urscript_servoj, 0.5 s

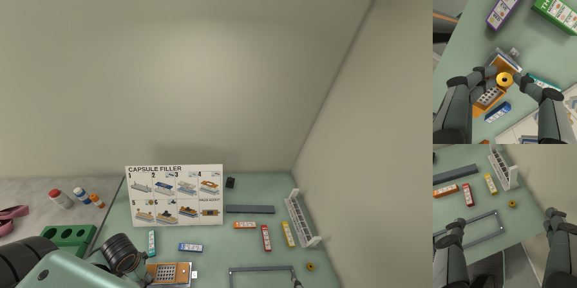R joints -55 5 139 -1 -41 96, 296 -247 163, 68 0 -73, 0 -100 0, 126, tips 0 -75 146, 12 74 147, -12 74 147. L joints -49 33 131 22 -78 -101, 174 313 78, 0 0 -100, 54 84 0, 25, tips 0 22 145, 12 -21 147, -12 -20 146. Torso joints 915. Base. Camera 128 28 823, 70 24 -67, 32 -95 0
servoj([-0.9546, 0.0940, 2.4257, -0.0189, -0.7217, 1.6748]) # right
rq_move(0) # right
set_thumb([0.000, -0.075, 0.146]) # right
set_index([0.012, 0.074, 0.147]) # right
set_middle([-0.012, 0.074, 0.147]) # right
servoj([-0.8495, 0.5777, 2.2857, 0.3777, -1.3644, -1.7660]) # left
rq_move(205) # left
set_thumb([0.000, 0.022, 0.145]) # left
set_index([0.012, -0.021, 0.147]) # left
set_middle([-0.012, -0.020, 0.146]) # left
set_torso([0.915])
set_base([0.000, 0.000, 0.0000])

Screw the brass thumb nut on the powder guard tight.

servoj([-0.8526, 0.5781, 2.2872, 0.3759, -1.3626, -0.6418]) # left
rq_move(201) # left
set_middle([-0.012, -0.021, 0.146]) # left
set_base([0.000, 0.000, -0.0002])
